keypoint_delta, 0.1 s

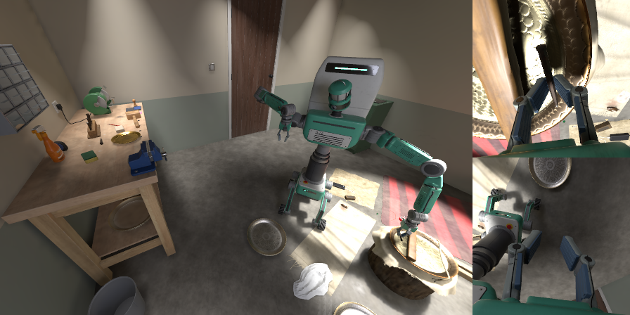R 342 587 1090, 0 100 0, -89 0 45, 30. L 1229 1167 716, 3 100 -1, -86 3 50, 10. Base. Camera 1515, 1 57 82, 100 -1 0

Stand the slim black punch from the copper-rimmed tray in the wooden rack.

R500500500500500500500500500 L500493500508500496491500506 B500500500
